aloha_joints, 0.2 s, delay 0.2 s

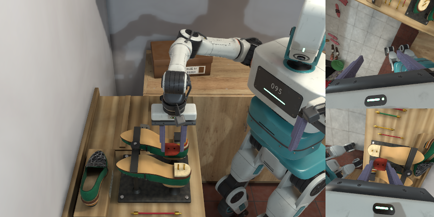R joints 110 7 -94 61 -72 99 -7, 530 -34 1072, 0 0 -100, 88 -48 0, 49. L joints -5 133 39 102 -40 104 -144, 323 301 1219, 0 0 -100, 0 -100 0, 128. Torso joints 347. Camera 908 566 1857, -37 -65 -66, -87 49 0
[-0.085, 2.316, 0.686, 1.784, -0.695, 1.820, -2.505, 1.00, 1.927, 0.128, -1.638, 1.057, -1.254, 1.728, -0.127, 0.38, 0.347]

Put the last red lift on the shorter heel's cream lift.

[-0.085, 2.316, 0.687, 1.784, -0.695, 1.821, -2.505, 1.00, 1.899, 0.013, -1.639, 1.000, -1.262, 1.690, -0.060, 0.31, 0.347]
